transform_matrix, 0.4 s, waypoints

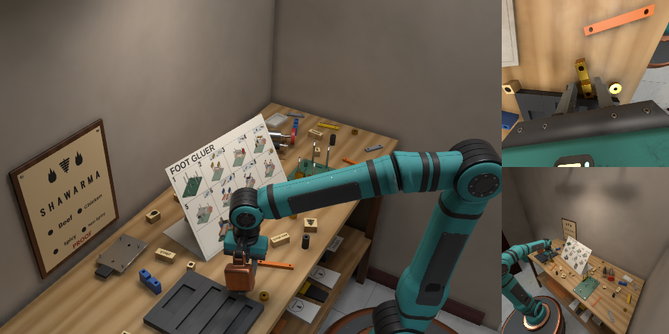R 460 231 52, -1 0 -100, -94 -34 1, 33. Base. Camera -43 1081 1110, 41 -70 -58, -86 -51 2
matrix: 0.340 -0.941 -0.006 0.460 -0.941 -0.340 0.001 0.231 -0.003 0.005 -1.000 0.052; gripper: 0.033
base: 0.000 0.000 0.000

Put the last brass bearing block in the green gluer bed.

matrix: 0.340 -0.940 0.005 0.461 -0.940 -0.340 -0.001 0.231 0.002 -0.005 -1.000 0.032
